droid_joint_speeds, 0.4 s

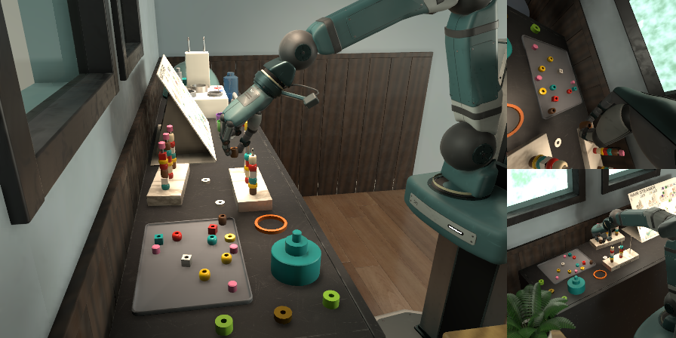R joints 9 6 108 24 -31, 592 -89 161, 9 -33 -94, 97 26 1, 3, tips 16 34 124, 16 61 125, 7 45 63. Torso joints 477. Base. Camera 802 690 454, -28 -88 -39, -95 31 0

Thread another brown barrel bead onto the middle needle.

[0.38, -0.21, 0.13, 0.09, 0.00, 1.00, 0.000, 0.000, 0.000, 0.000, 0.000, 0.000, 0.000, 0.000, 0.000, 0.000, 0.000, 0.000, 0.000]
